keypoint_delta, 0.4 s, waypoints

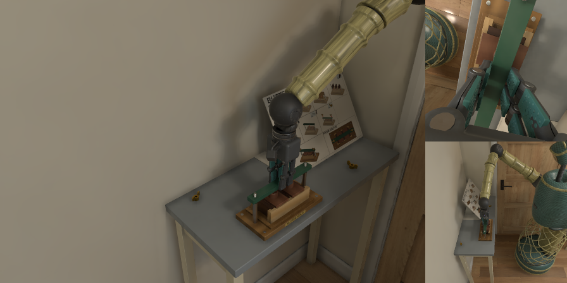R 164 682 861, -1 100 0, -62 -1 79, 25. Camera 805, -3 53 85, 100 6 0

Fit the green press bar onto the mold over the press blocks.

R502509502493500504504500490
